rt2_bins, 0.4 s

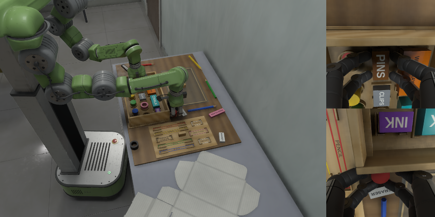R 564 -81 39, -2 8 -100, -26 96 9, 11, tips 18 -14 146, 18 13 146, -18 13 146, -18 -12 146. L 371 101 37, 6 2 -100, 97 24 6, 29, tips 19 22 147, 18 -23 146, -18 -22 146, -18 23 146. Base. Camera 527 -892 964, -2 67 -74, 100 2 0

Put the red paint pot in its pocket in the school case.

0 128 128 133 128 128 128 255 128 133 126 128 122 125 128 122 126 128 134 125 128 128 133 128 128 128 195 128 129 128 128 128 128 128 127 128 128 128 128 128 128 128
